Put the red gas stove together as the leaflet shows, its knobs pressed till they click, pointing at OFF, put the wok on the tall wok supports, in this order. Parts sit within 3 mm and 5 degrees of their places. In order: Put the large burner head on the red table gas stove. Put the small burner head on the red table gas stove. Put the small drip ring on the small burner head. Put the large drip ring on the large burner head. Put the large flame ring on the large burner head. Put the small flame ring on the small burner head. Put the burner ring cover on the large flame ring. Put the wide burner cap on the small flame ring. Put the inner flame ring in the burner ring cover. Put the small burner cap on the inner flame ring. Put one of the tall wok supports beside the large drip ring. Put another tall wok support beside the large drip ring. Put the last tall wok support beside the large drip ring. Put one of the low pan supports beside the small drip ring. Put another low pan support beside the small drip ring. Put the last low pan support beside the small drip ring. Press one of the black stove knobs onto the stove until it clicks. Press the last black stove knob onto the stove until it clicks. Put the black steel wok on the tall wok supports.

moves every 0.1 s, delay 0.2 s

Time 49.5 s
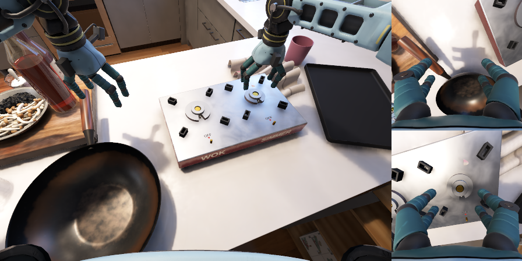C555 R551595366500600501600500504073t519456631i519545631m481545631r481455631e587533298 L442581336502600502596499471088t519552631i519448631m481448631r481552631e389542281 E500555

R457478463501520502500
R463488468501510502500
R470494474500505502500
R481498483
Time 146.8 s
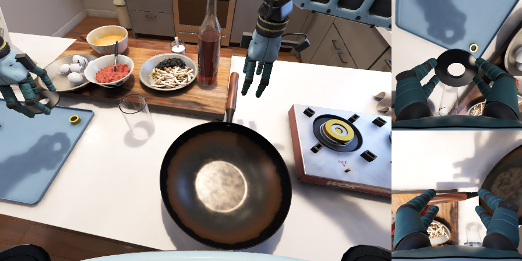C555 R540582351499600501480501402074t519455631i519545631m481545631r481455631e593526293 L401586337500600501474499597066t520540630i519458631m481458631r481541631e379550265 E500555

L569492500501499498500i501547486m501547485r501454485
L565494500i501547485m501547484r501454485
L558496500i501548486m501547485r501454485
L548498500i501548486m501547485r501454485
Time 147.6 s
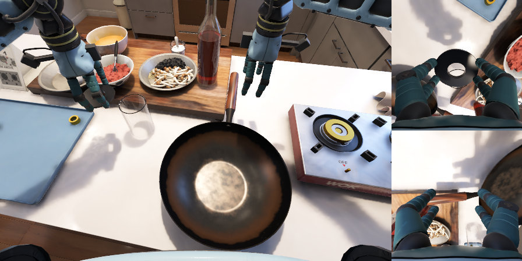C555 R540582351499600501480501402074t519455631i519545631m481545631r481455631e592526293 L440582338501600501472499596066t520540630i519458631m481458631r481540631e391550283 E500555

Li502547486m502547485r502454485
Li502548486m502547485r502454485
Li502548485m502547484r502454485
Li502548485m502547484r502454485 B500502501
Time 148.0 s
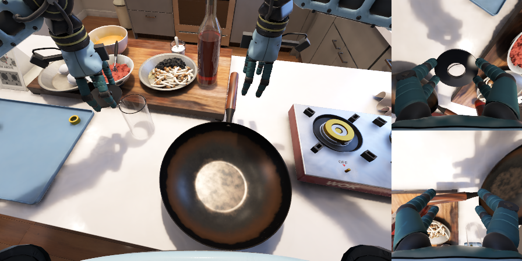C555 R540582351499600501480501402074t519455631i519545631m481545631r481455631e593526293 L443582338501600501473499596066t520540630i519458631m481458631r481540631e391550284 E500555

Li502547485m502547484r502454485 B501506502
Li502547486m502547485r502454485 B502513505
Li502547486m502547485r502454485 B503521508
Li502548485m502547484r502454485 B503529510
Lt498469493i502548485m502547484r502454485 B504535512
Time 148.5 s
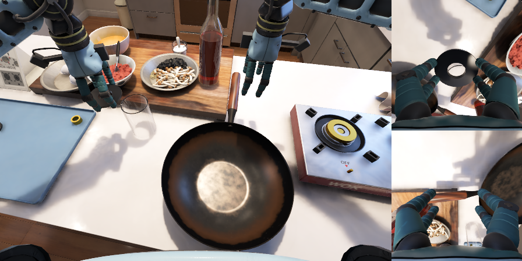C555 R540582351499600502480501402074t519455631i519545631m481545631r481455631e591526293 L442581338501600501473499596066t520540630i519458631m481458631r481540631e390550284 E500555

Li502547485m502547484r502454485 B505541515
Li502547486m502547485r502454485 B506547517
Li502547486m502547485r502454485 B506553519
Li502547485m502547484r502454485 B507557521
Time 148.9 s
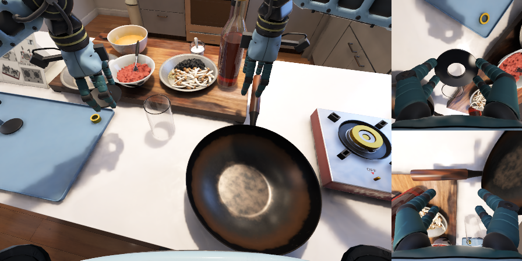C555 R540582351499600501480501402074t519455631i519545631m481545631r481455631e592526293 L442582338501600501472499596067t519540630i519458631m481458631r481540631e391550284 E500555

R498499498 Li502547485m502547484r502454485 B507561522
Li502547485m502547484r502454485 B508564523
Li502547486m502547485r502454485 B508567524
Li502547485m502547484r502454485 B508569525
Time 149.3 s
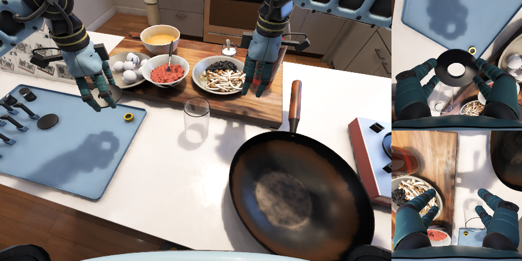C555 R540582350499600501480501402074t519455631i519545631m481545631r481455631e592526293 L442582337501600501473499596067t519540630i519458631m481458631r481540631e391550284 E500555

Li502547485m502547484r502454485 B507570525
Li502547485m502547484r502454485 B507569525
Li502547485m502547484r502454485 B507568525
Li502547485m502547484r502454485 B508567525
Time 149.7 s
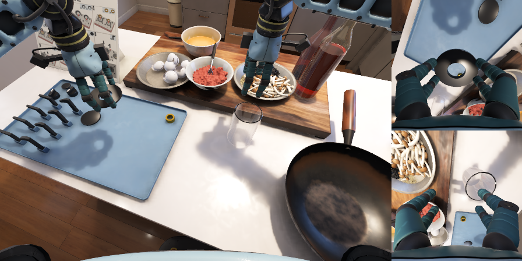C555 R540582350499600501480501402074t519455631i519545631m481545631r481455631e593526292 L442582337501600501473499596067t519540630i519458631m481458631r481540631e391550283 E500555

Li503547485m502547484r502454485 B508565524
Li503547485m503547484r503454485 B507561522
Li503547485m503547484r503454485 B506557520
Li503547485m503547484r503454485 B506553519
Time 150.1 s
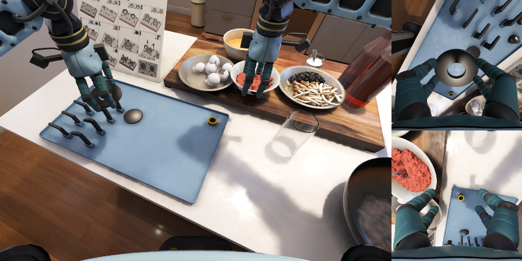C555 R540582350499600501480501402074t519455631i519545631m481545631r481455631e593526293 L443582337501600501473499596067t519540630i519458631m481458631r481540631e391550284 E500555

Li503547485m503547484r503454485 B506548517
Li503547485m503547484r503454485 B505542515
Li503547485m503547484r503454485 B505536513
Li503547485m503547484r503454485 B504529511
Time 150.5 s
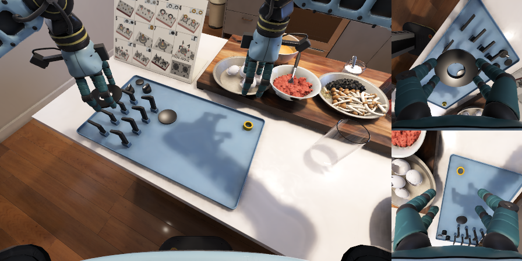C555 R541582350499600501480501402074t519455631i519545631m481545631r481455631e593526293 L443582337501600501473499596067t519540630i519458631m481458631r481540631e392550284 E500555

Li503547485m503547484r503454485 B503522508
Li503547486m503547485r503454485 B502515505
Li503547486m503547485r503454485
Li503547485m503547484r503454485
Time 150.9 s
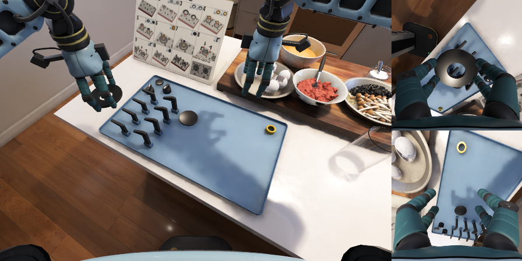C555 R541582350499600501480501402074t519455631i519545631m481545631r481455631e594526292 L443582337502600501473499596067t519540630i519458631m481458631r481540631e392549284 E500555

Li503547485m503547484r503454485
Li503547485m503547484r503454485
Li503547486m503547485r503454485
Li503547486m503547485r503454485
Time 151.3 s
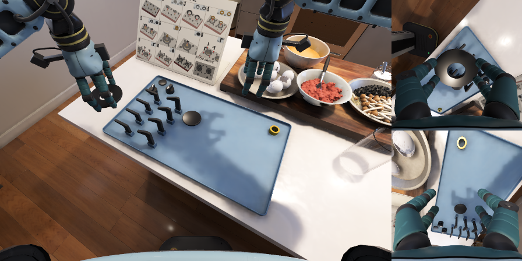C555 R541582350499600501480501402074t519455631i519545631m481545631r481455631e593526293 L443582337501600501473499596067t519540630i519458631m481458631r481540631e391550284 E500555

Li503547486m503547485r503454485
Li503547485m503547484r503454485
Li503547485m503547484r503454485
Li503547486m503547485r503454485
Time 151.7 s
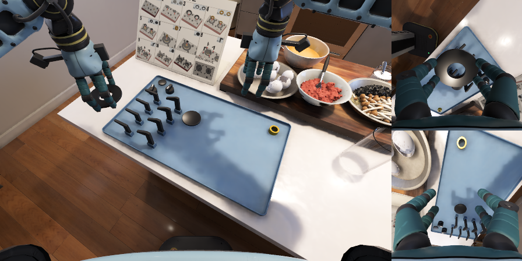C555 R540582350499600501480501402074t519455631i519545631m481545631r481455631e593526293 L443582338501600501473499596067t519540630i519458631m481458631r481540631e391550284 E500555

Li503547486m503547485r503454485
Li503547486m503547485r503454485
Li503547486m503547485r503454485
Li503547486m503547485r503454485
R498500499 L501499496i503547486m503547485r503454485
R489503500499500499500 L500499490500502500500i503547486m503547485r503454485
R477507501 L500499482500504500500i503547486m503547485r503454485
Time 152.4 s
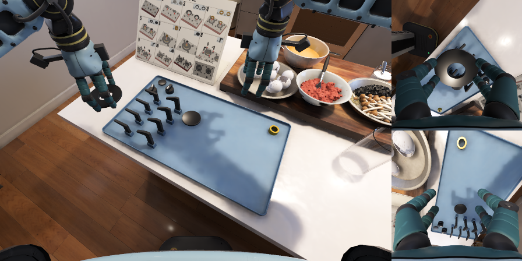C555 R540582350499600501480501402074t519455631i519545631m481545631r481455631e593526293 L443582338501600501473499596067t519540630i519458631m481458631r481540631e391550284 E500555

R463511502 L499499475500506500500i503547486m503547485r503454485
R452515502 L499499471500507500500i503547486m503547485r503454485
R443519503500499500500 L499499472500507500500i503547486m503547485r503454485
R439522503500497500500 L500499477500506500500i503547486m503547485r503454485
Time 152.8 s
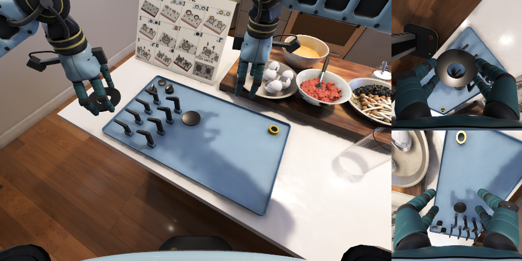C555 R534584351500600500480500402074t519455631i519545631m481545631r481455631e588527295 L442582333501600502476499597067t519540630i519458631m481458631r481540631e389550282 E500555

R437525504500496500500 L500500485i503547486m503547485r503454485
R438528504501495501500 L501500492i503547486m503547485r503454485
R444530503501495501500 Li503547486m503547485r503454485
R453530502501495501500 Li503547486m503547485r503454485
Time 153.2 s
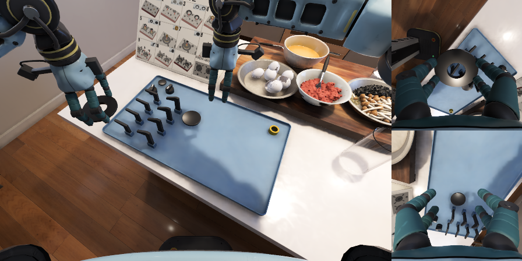C555 R516590353501600499482500402074t519455631i519545631m481545631r481455631e573530302 L442582326501600502482498598067t519540630i519458631m481458631r481540631e386550278 E500555

R467528501501496501500 Li503547486m503547485r503454485
R480523500501497501500 Li504547486m503547485r503454485
R491515500 Li504547486m503547485r504454485
Li504547486m504547485r504454485
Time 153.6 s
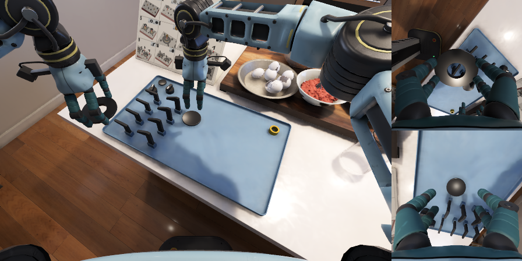C555 R499601354501600499488499401074t519455631i519545631m481545631r481455631e557538305 L442582325501600502483499599067t519540630i519458631m481458631r481540631e386550277 E500555

Li504547486m504547485r504454485
Li504547486m504547485r504454485
Li504547486m504547485r504454485
Li504547486m504547485r504454485
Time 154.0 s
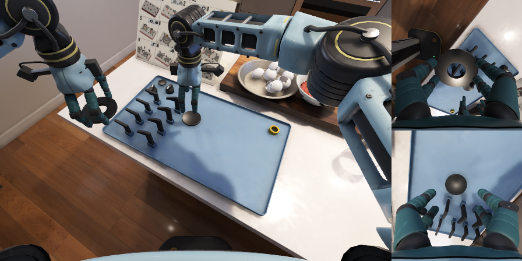C555 R497604354500600500489500401074t519455631i519545631m481545631r481455631e555539305 L442582325501600502483499599067t519540630i519458631m481458631r481540631e386550277 E500555

R501499498 Li504547486m504547485r504454485
Li504547486m504547485r504454485
Li504547486m504547485r504454485
Li504547486m504547485r504454485
Li504547486m504547485r504454485
Li504547486m504547485r504454485
Li504547486m504547485r504454485
Li504547486m504547485r504454485
R501503499 Li504547486m504547485r504454485
R502507499 Li504547486m504547485r504454485
R502515499 Li504547486m504547485r504454485
R502521499 Li504547486m504547485r504454485
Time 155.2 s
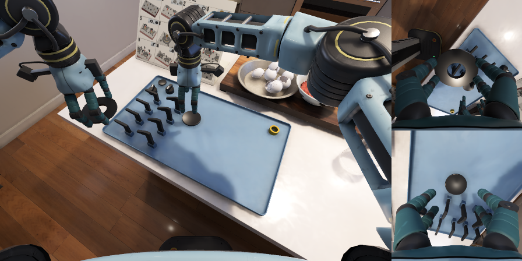C555 R497604354500600500489500401074t519455631i519545631m481545631r481455631e556539305 L442582325501600502483499599067t519540630i519458631m481458631r481540631e386550277 E500555

R502529500 Li504547486m504547485r504454485
R502535500 Li504547486m504547485r504454485
R502539499 Li504547486m504547485r504454485
R502540499501500500500 Li504547486m504547485r504454485
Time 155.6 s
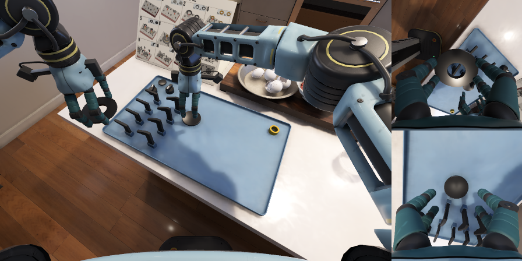C555 R497611355500600500489500401074t519455631i519545631m481545631r481455631e555542305 L442582325501600502483499599067t519540630i519458631m481458631r481540631e386550277 E500555

R502535499 Li504547486m504547485r504454485
R501528498 Li504547486m504547485r504454485
R501518499 Li504547486m504547485r504454485
Li504547486m504547485r504454485
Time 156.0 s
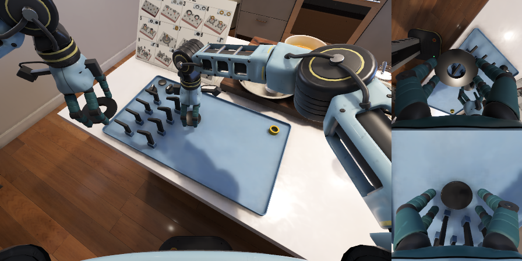C555 R498623355500600500489500401074t519455631i519545631m481545631r481455631e554548306 L442582325501600502483499599067t519540630i519458631m481458631r481540631e386550277 E500555

Li504547486m504547485r504454485
R501500498 Li504547486m504547485r504454485
Li504547486m504547485r504454485
Li504547486m504547485r504454485
Rt500506500i500494500m500494500r500505500 Li504547486m504547485r504454485
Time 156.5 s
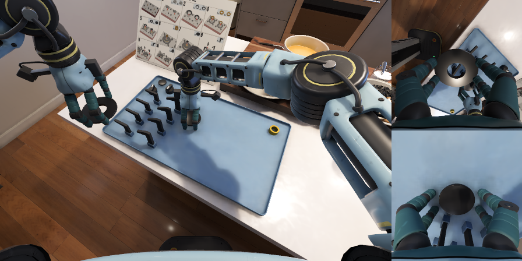C555 R498627355500600500489500401074t519455631i519545631m481545631r481455631e553551306 L442582325501600502483499599067t519540630i519458631m481458631r481540631e386550277 E500555

Li504547486m504547485r504454485
Rt500506500 Li504547486m504547485r504454485
Rt500505500i500495500m500495500r500505500 Li504547486m504547485r504454485
Rt500505500i500495500m500495500r500505500 Li504547486m504547485r504454485
Rt500505500i500495500m500495500r500505500 Li504547485m504547484r504454484
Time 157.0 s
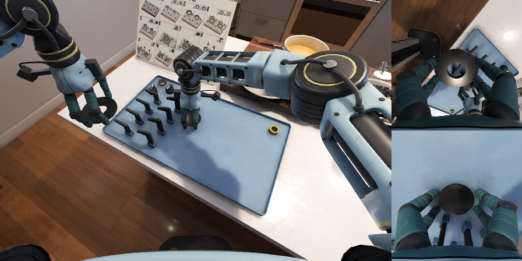C555 R498627355500600500489500401063t519461631i519540631m481541631r481459631e553551306 L442582325501600502483499599067t519540630i519458631m481458631r481540631e386550277 E500555

Rt500499500i500495500m500495500r500505500 Li505547485m504547484r504454484
Ri500499500m500495500r500505500 Li505547486m504547485r505454485
R501500499m500499500r500505500 Li505547486m505547485r505454485
Rt500503500i500496500m500496500r500504500 Li505547486m505547485r505454485
Rt500516498i500477496m500477496r500522496 Li505547485m505547484r505454484
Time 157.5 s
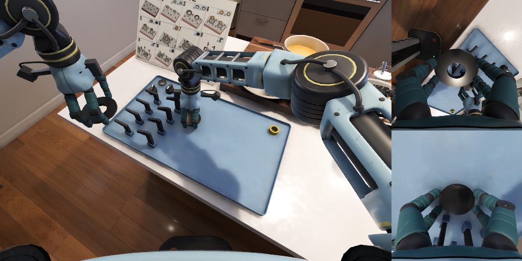C555 R498627355500600500489500401059t519463631i519537631m481538631r481463631e553550306 L442582326501600502483499599067t519540630i519458631m481458631r481540631e386550277 E500555

Rt500527494i500461488m500461488r500538488 Li505547485m505547484r505454484
Rt500531490i500454481m500454482r500546481 Li505547486m505547485r505454485
Rt499525492i500459484m500460485r500540484 Li505547486m505547485r505454485
Rm500464485 Li505547486m505547485r505454485
Rt499523492i500462484m500463484r500537484 Li505547485m505547484r505454484
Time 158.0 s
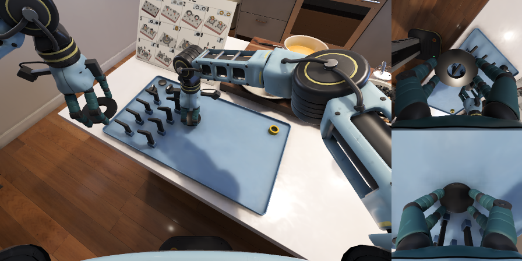C555 R498626355500600501489501401042t520472630i519529630m481529630r481471630e553550306 L442582326501600502483498599067t519540630i519458631m481458631r481540631e386550278 E500555

Rt499524492i500461483m500462484r500538483 Li505547485m505547484r505454484
Li505547485m505547484r505454484
Li505547486m505547485r505454485
R502498499 Li505547486m505547485r505454485
R502488499 Li505547485m505547484r505454484
R503474499500499500500 Li505547485m505547484r505454484
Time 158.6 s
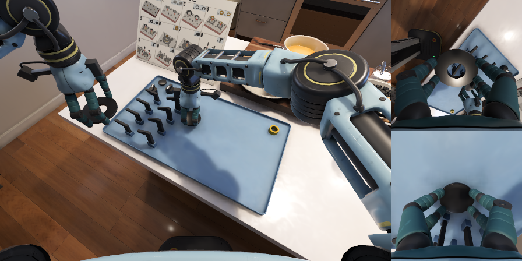C555 R498626355500600500489500401042t520472630i519529630m481529630r481471630e553550306 L442582326501600502483499599067t519540630i519458631m481458631r481540631e386550278 E500555

R505458499500498500500 Li505547485m505547484r505454484
R511447497500496500500e512471499 Li505547486m505547485r505454485
R517441497500496500500e517467497 Li505547486m505547485r505454485
R526441497500496500500 Li505547485m505547484r505454484
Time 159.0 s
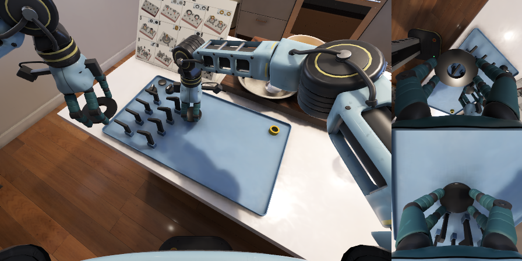C555 R498618355500600500490500400042t520472630i519530630m481529630r481471630e555547305 L442582325501600502483499599067t519540630i519458631m481458631r481540631e386550277 E500555

R534444497499496500500 Li505547485m505547484r505454484
R543449498499495500500 Li505547485m505547484r505454484
R549455497499495500500 Lt498469494i505547486m505547485r505454485
R555461497500495500500 Li505547486m505547485r505454485
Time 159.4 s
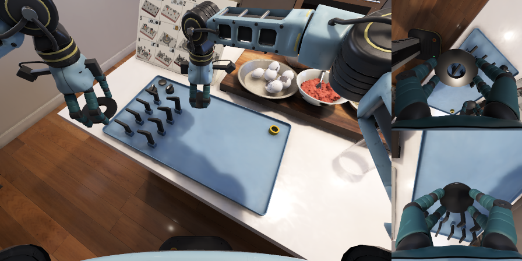C555 R508598354500600501496501400042t520472630i519530630m481530630r481471630e566534304 L442582325502600502483499599067t519540630i519458631m481458631r481540631e386550277 E500555

R560468496500496500500 Li505547485m505547484r505454484
R563474496499496500500 Li505547485m505547484r505454484
R565480496 Li505547485m505547484r505454484
R566484496 Li505547485m505547484r505454484
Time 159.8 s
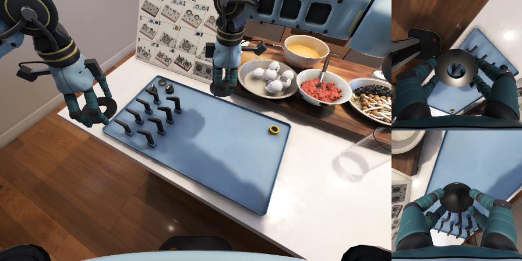C555 R523588354499600501500501400042t520472630i519530630m481530630r481471630e577529301 L442582325502600502483499599067t519540630i519458631m481458631r481540631e386550277 E500555

R566488496500499500500 Li505547485m505547484r505454484
R563491496 Li505547485m505547484r505454484
R557494496501500500500e533501479 Li505547485m505547484r505454484
R548497496e525501483 Li505547485m505547484r505454484
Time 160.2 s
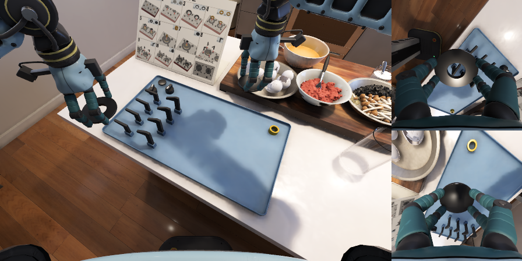C555 R543583353499600501502501400042t520472630i519530630m481530630r481471630e591528294 L442582325502600502483499599067t519540630i519458631m481458631r481540631e386550277 E500555

R539498497 Li505547485m505547484r505454484
R526499498 Li505547485m505547484r505454484
Li505547485m505547484r505454484
Li505547485m505547484r505454484
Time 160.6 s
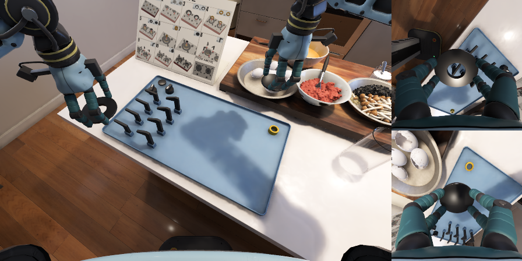C555 R558582352499600501502501400042t520472630i519530630m481530630r481471630e601529288 L442582326501600502483499599067t519540630i519458631m481458631r481540631e386550277 E500555

Li505547485m505547484r505454484
Li505547485m505547484r505454484
Li505547485m505547484r505454484
Li505547485m505547484r505454484
Li505547485m505547484r505454484
Li505547485m505547484r505454484
Li505547485m505547484r505454484
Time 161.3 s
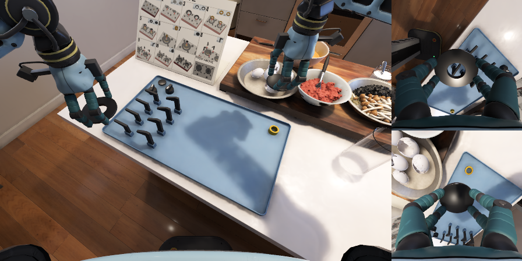C555 R560582352499600501502501400042t520472630i519530630m481530630r481471630e602529287 L442582326501600502483499599067t519540630i519458631m481458631r481540631e386550277 E500555

R500499498 Li505547485m505547484r505454484
Li505547485m505547484r505454484
Li505547485m505547484r505454484
Li505547485m505547484r505454484
Li505547485m505547484r505454484
Li505547485m505547484r505454484 B500499499
Li505547485m505547484r505454484 B499493495
Li505547485m505547484r505454484 B498484489
Li505547485m505547484r505454484 B496473481
Li505547485m505547484r505454484 B495463473
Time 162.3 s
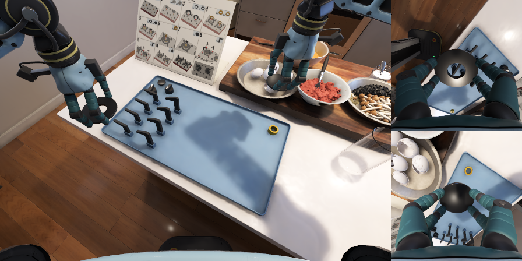C555 R560582352499600501502501400042t520472630i519530630m481530630r481471630e604529287 L442582325502600502483499599067t519540630i519458631m481458631r481540631e387550277 E500555

Li505547485m505547484r505454484 B493454467
Li505547485m505547484r505454484 B492447462
Li505547485m505547484r505454484 B490441457
Li505547485m505547484r505454484 B490437454
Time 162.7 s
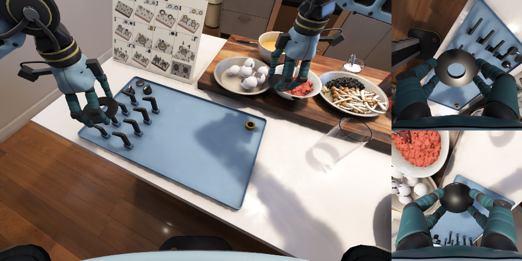C555 R561582352499600501502501400042t520472630i519530630m481530630r481471630e604529286 L443582325502600502483499599067t519540630i519458631m481458631r481540631e387550277 E500555

Li505547485m505547484r505454484 B489434452
Li505547485m505547484r505454484 B489433451
Li505547485m505547484r505454484 B489434452
Li505547485m505547484r505454484 B489436454
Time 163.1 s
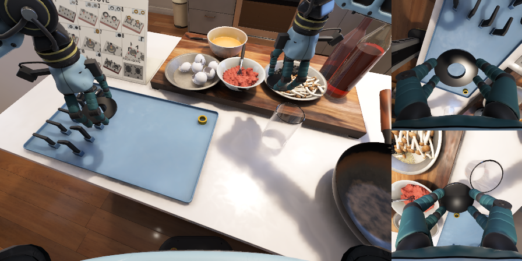C555 R560582352499600501502501400042t520472630i519530630m481530630r481471630e603529286 L442582325502600502483499599067t519540630i519458631m481458631r481540631e386550277 E500555

Li505547485m505547484r505454484 B490440456
Li505547485m505547484r505454484 B491446460
Li505547485m505547484r505454484 B493453466
Li505547485m505547484r505454484 B495461472
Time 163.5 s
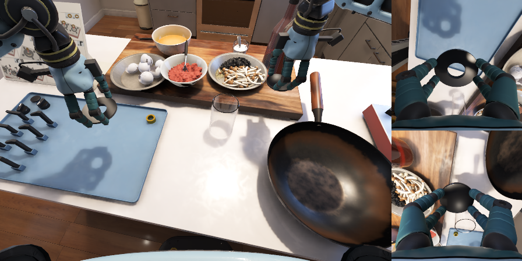C555 R560582352499600501502501400042t520472630i519530630m481530630r481471630e605529285 L442582325501600502483499599067t519540630i519458631m481458631r481540631e388550278 E500555

Li505547485m505547484r505454484 B496471479
Li505547485m505547484r505454484 B497482486
Li505547485m505547484r505454484 B499491494
Li505547485m505547484r505454484 B501494495
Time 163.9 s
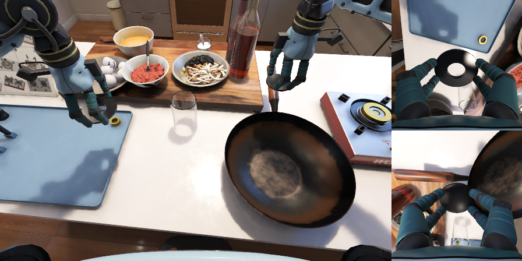C555 R560582352499600501502501400042t520472630i519530630m481530630r481471630e601529287 L442582326501600502483499599067t519540630i519458631m481458631r481540631e384550277 E500555

Li505547485m505547484r505454484 B504488491
Li505547485m505547484r505454484 B508477483
Li505547485m505547484r505454484 B511465475
Li505547485m505547484r505454484 B513456468
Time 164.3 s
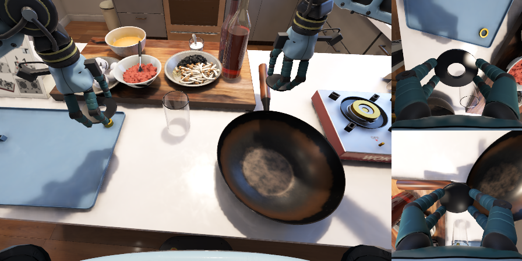C555 R561582352500600501502501400042t520472630i519530630m481530630r481471630e604529287 L443582326502600502483499599067t519540630i519458631m481458631r481540631e388550278 E500555

Li505547485m505547484r505454484 B515448462
Li505547485m505547484r505454484 B516442457
Li505547485m505547484r505454484 B517438454
Li505547485m505547484r505454484 B518435452
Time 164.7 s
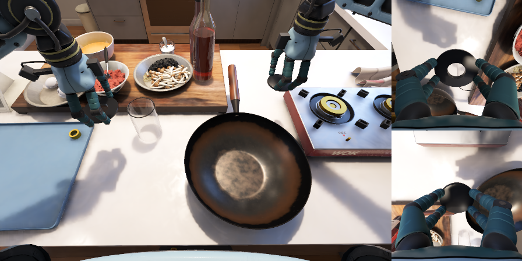C555 R561582352499600501502501400042t520472630i519530630m481530630r481471630e607529286 L443582326501600502483499599067t519540630i519458631m481458631r481540631e390550280 E500555

Li505547485m505547484r505454484 B519433451
Li505547485m505547484r505454484 B518433450
Li505547485m505547484r505454485 B518435452
Li505547485m505547484r505454485 B517439455
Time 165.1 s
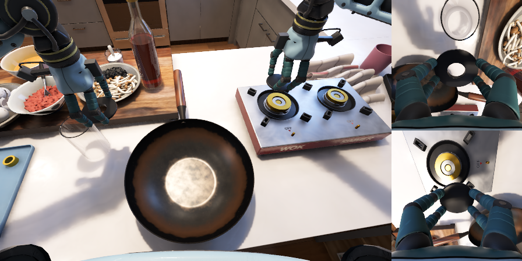C555 R560582352499600501502501400042t520472630i519530630m481530630r481471630e603529287 L442582325502600502483499599067t519540630i519458631m481458631r481540631e386550277 E500555

Li505547485m505547484r505454484 B516445460
Li505547485m505547484r505454484 B513453465
Li505547485m505547484r505454484 B511461471
Li505547485m505547484r505454485 B509471478
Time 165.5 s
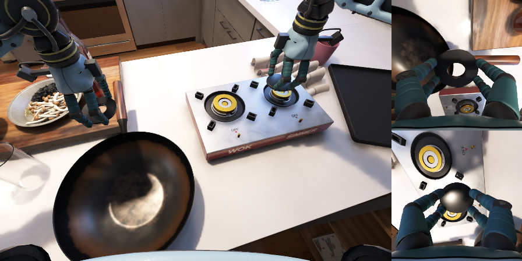C555 R560582352499600501502501400042t520472630i519530630m481530630r481471630e602529286 L442582325501600501483499599067t519540630i519458631m481458631r481540631e384550277 E500555

Li505547485m505547484r505454485 B506481486
Li505547485m505547484r505454485 B503491493
Li505547485m505547484r505454484
Li505547485m505547484r505454484
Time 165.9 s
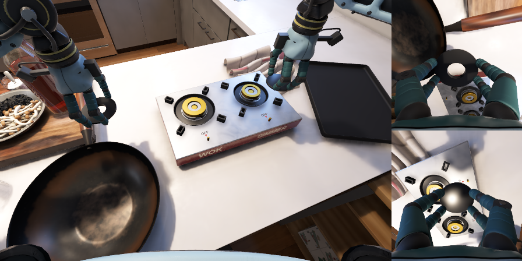C555 R560582352499600501502501400042t520472630i519530630m481530630r481471630e601529286 L441582325501600502483499599067t519540630i519458631m481458631r481540631e384550277 E500555

Li505547485m505547484r505454485
Li505547485m505547484r505454485
Li506547485m505547484r505454485
Li506547485m505547484r505454484
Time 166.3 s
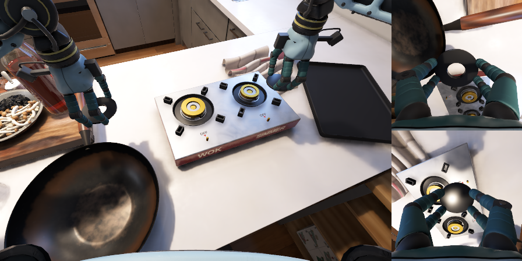C555 R560582352499600501502501400042t520472630i519530630m481530630r481471630e603529287 L442582325502600502483499599067t519540630i519458631m481458631r481540631e386550277 E500555

Li506547485m505547484r505454484
Li506547485m505547484r505454485
Li506547485m505547484r505454485
Li506547485m505547484r505454485
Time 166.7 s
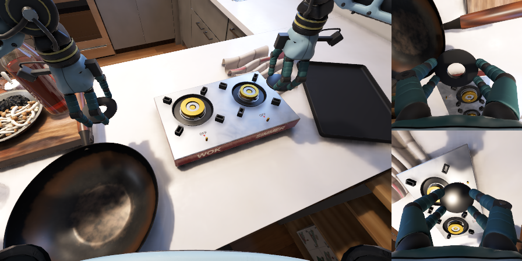C555 R560582352499600501502501400042t520472630i519530630m481530630r481471630e602529287 L442582325501600502483499599067t519540630i519458631m481458631r481540631e385550277 E500555

Li506547485m505547484r505454485
Li506547485m505547484r505454485
Li506547485m505547484r505454485
L504500500i506547485m505547484r505454485
L512502504499500501500i506547485m505547484r505454485
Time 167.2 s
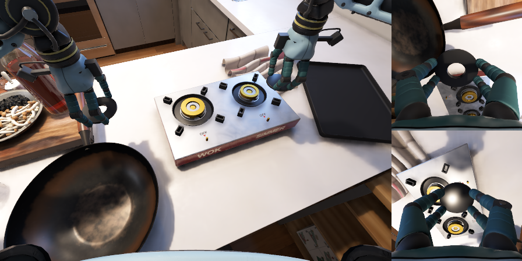C555 R560582352499600501502501400042t520472630i519530630m481530630r481471630e602529287 L442582326501600502483499599067t519540630i519458631m481458631r481540631e386550277 E500555

L523505510i506547485m505547484r505454485
L534508516i506547485m505547484r505454485
Re499501501 L544511521i506547485m505547484r505454485e532496534
L552513524i506547485m505547484r506454485e539494537
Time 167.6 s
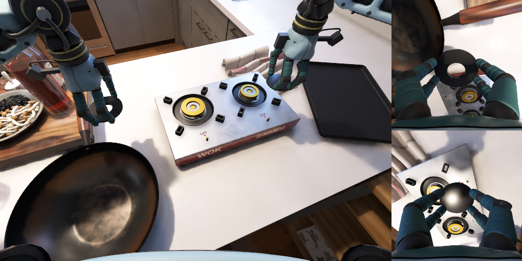C555 R560582352499600501502501400042t520472630i519530630m481530630r481471630e603529287 L446583328501600501483500599067t519540630i519458631m481458631r481541631e388550280 E500555

L556514526i506547485m505547484r506454485e544494537
L558515527501501500500i506547485m505547484r506454485
L558517527501502500500i506547485m505547484r506454485
L558518527i506547485m505547484r506454485
